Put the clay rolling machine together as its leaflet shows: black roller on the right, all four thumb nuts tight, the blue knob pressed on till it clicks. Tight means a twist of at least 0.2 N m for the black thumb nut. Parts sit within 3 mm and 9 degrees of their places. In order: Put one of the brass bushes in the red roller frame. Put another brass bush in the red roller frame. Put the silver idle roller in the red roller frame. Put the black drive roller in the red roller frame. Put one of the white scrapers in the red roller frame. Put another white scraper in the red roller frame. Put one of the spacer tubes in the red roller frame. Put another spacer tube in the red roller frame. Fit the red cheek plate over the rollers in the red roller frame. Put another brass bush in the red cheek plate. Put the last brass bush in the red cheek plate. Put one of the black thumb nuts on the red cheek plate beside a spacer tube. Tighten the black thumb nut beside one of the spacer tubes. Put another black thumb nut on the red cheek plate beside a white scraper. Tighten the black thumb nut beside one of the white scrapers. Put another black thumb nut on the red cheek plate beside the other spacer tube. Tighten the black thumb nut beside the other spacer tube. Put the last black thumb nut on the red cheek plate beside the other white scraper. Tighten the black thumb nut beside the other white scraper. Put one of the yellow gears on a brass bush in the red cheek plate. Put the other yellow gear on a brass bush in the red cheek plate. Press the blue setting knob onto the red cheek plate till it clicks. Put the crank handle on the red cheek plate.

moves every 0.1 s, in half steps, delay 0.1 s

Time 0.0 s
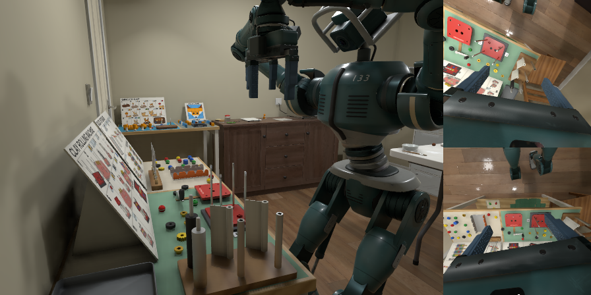C512 R532505483501600500550500413110e523463556 L527508405500600500549500413110e597465380

hold
B505500494
B518499479
B535498461
B547496447
B550496444
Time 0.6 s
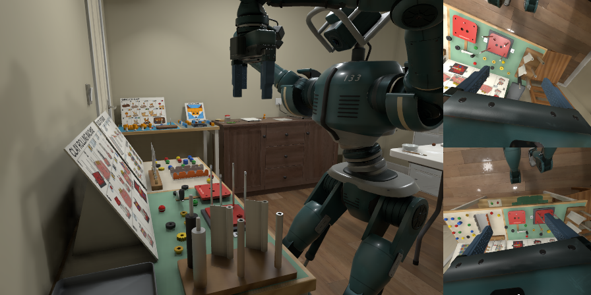C512 R521505486500600500541500409110e520463560 L508508409500600500540500408110e575465377

B544497450
B532498463
B515499482
hold
hold
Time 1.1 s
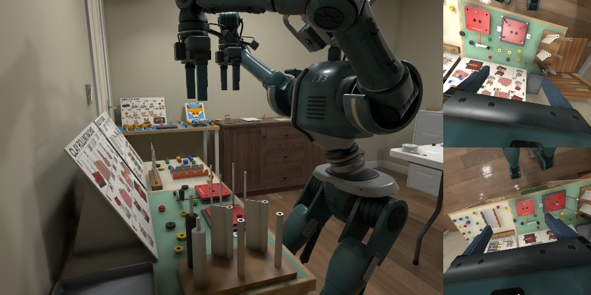C512 R508505491501600500530499405110e515463565 L487508416501600500530500404110e550465377

hold
hold
hold
hold
L498516501500496500460
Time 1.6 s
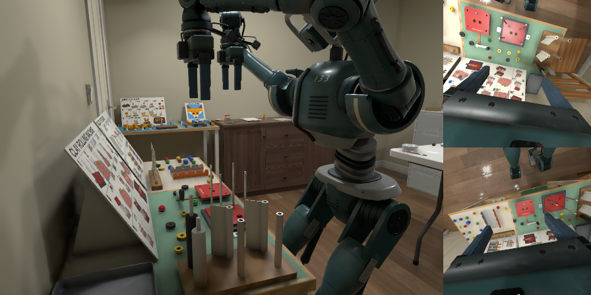C512 R509505491501600500531500405110e516463565 L488508416500600500530500405110e551465377

L495538503500490500460
L490566507500484500460
L487590509500478500460
L483606511500472500460e479532497
L483610511500470500460e477532501
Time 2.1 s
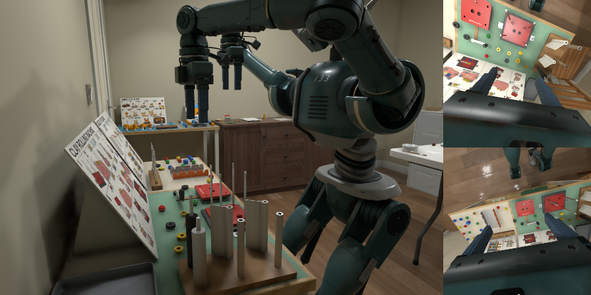C512 R509505491501600500531500405110e516463564 L485527418501600500546500411072e547471376

L483610511500472500461e474536505
L483612511501472502500e473542506
L483614511501472502500e471546510
L483612511500472500500e468548514
L483610511500470500500e469548518
